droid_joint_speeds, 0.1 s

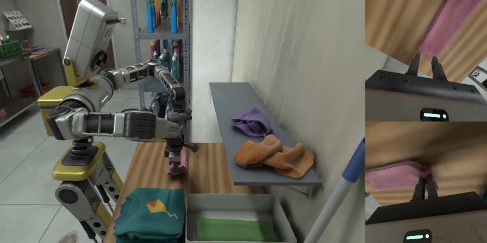R joints 102 24 -124 104 -84 51 75, 405 -60 892, 0 15 -99, 1 -99 -15, 8. L joints 98 48 -109 111 -88 66 -8, 421 158 944, 6 -17 -98, -94 -34 0, 30. Torso joints 443. Base. Camera 462 -931 1559, -3 89 -45, 100 3 -1

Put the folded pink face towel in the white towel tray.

[0.19, -0.16, 0.08, -0.03, 0.14, 0.30, 0.06, 0.95, 0.00, 0.00, 0.00, 0.00, 0.00, 0.00, 0.00, 0.73, 0.000, 0.000, 0.000, 0.00]
